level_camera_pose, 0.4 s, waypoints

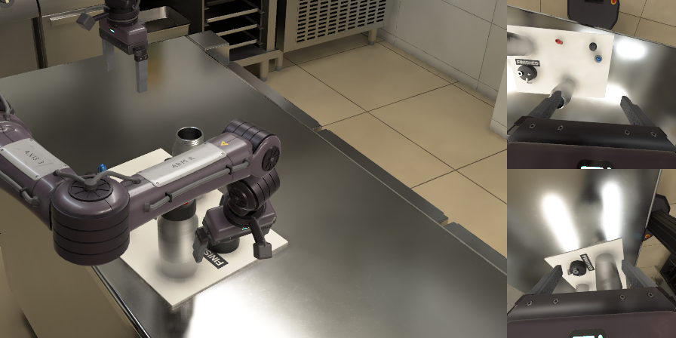R -12 867 1033, -17 91 38, -89 2 -46, 110. L -240 733 1412, 0 100 0, -65 0 76, 110. Base. Camera 1890, 2 56 83, 100 -4 0
R497717508483591538411502454110 L440683603500600500435500576110 B500500500

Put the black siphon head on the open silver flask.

R497723516482594528441512420110
